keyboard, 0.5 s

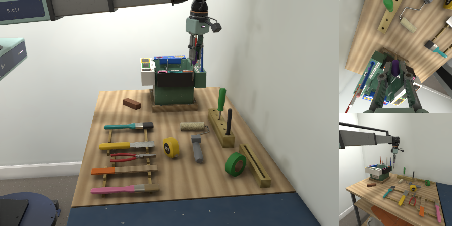R 93 304 1205, -6 100 4, -77 -3 -64, 15. Base. Camera 560, 0 41 91, 100 0 0

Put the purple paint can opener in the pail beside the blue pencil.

> d9 r43 w78 k1 e2 l2 x15
